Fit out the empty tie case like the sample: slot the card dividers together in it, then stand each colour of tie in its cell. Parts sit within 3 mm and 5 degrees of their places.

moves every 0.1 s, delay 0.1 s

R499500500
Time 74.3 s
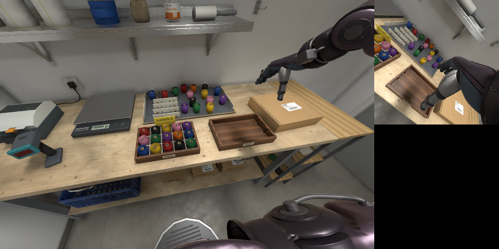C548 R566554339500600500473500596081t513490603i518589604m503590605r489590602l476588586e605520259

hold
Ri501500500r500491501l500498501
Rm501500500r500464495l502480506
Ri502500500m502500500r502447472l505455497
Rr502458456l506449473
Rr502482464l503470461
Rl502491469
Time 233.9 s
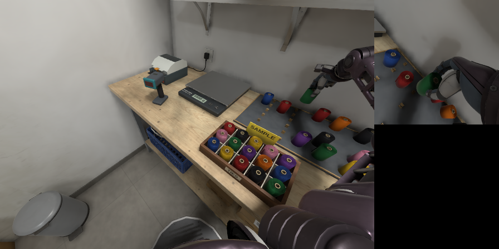C548 R634575367505600508551491586040t513513604i520566605m505565605r492534548l482534543e605548280

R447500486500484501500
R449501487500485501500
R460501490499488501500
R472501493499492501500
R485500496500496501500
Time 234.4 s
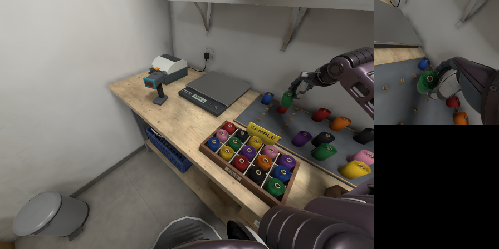C548 R610574360503600509528491596027t513521603i520561605m505560604r491535547l482535542e610552270

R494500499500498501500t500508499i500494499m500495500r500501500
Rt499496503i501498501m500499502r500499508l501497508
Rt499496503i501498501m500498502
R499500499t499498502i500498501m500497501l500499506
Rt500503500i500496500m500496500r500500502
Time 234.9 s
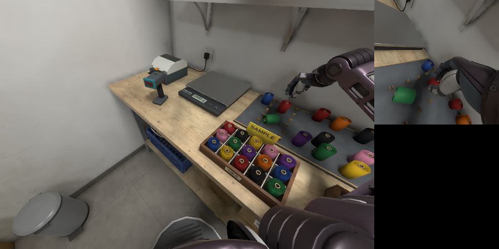C548 R607574360502600509525491596018t513525604i520555605m505556605r491534554l482532549e610552269

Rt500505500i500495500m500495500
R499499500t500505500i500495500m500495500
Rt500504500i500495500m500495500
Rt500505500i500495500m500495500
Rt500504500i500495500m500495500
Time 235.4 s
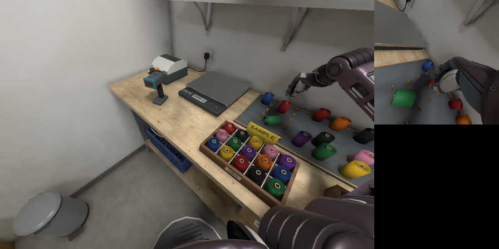C548 R607574360502600509525491596004t513531605i520548605m505548605r491534555l482533550e610552269

Rt500493500i500504500m500508500
R499501499500498503500t500478500i500517500m500517500
R499503498500495506500t500474500i500523500m500522500
R499505497501493510500i499518500m500518500
R499505497501492513500i500512500
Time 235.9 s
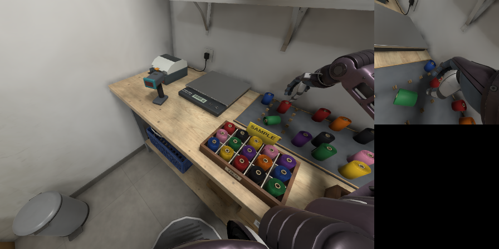C548 R607575359495599509521492598040t513512605i520564606m505565605r491534555l482533550e611553269

R499506496500491514500
R499507496500490515500
R499507497499491515500
R499506497499491514500
R499506497498491515500
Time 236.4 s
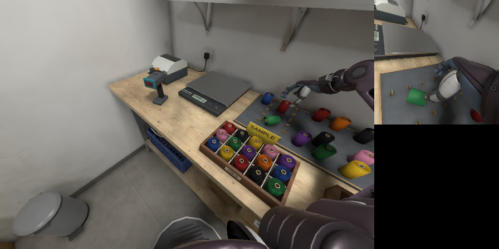C548 R606579358467594505506497600053t513506605i520572606m505572605r491534555l482533550e611553267

R499509497498491515500
R498517498498491513500
R498523498498493511500
R499524498498496507500
R499522499499498503500
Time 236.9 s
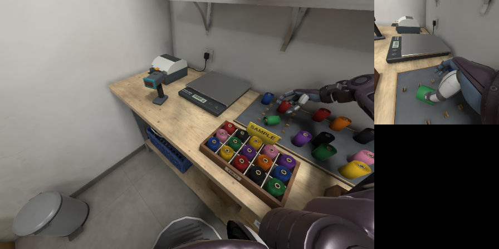C548 R606588356445584495491500600053t513506605i520572606m505572605r491534555l482533550e609553273

R498516499500499501500
R498509499
R499505499
R499503500
hold
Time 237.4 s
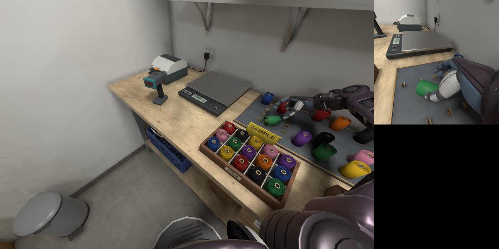C548 R606594356444583494490500599053t513506605i520572606m505572605r491534555l482533550e608554274

R498500499
hold
hold
R499507499500501500500t500497500i500504500m500504500
R498516498500502500500
